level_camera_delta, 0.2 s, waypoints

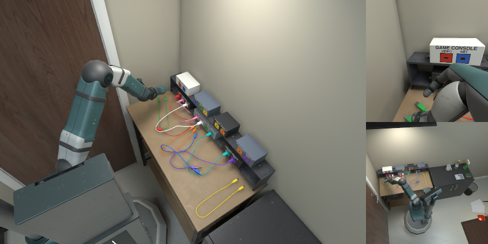R -139 842 963, -27 73 63, 92 0 39, 20, tips 15 22 125, 15 71 125, 7 43 74. Base. Camera 977, 2 76 65, 100 -3 0

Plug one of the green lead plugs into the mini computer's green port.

R509522506500500500499t500500500m500500499 B500500500
